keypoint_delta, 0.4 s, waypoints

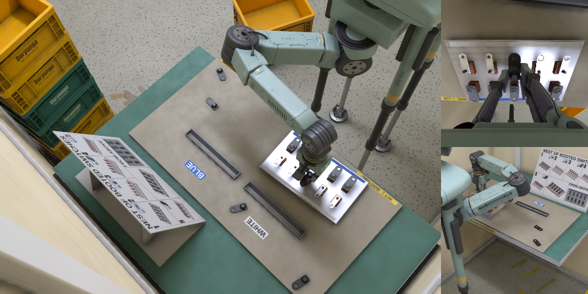R 163 1302 534, 0 100 0, -75 0 66, 22. Base. Camera 1376, -7 90 44, 100 8 0

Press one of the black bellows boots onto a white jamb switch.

R500502499492500507507500494 B500500500
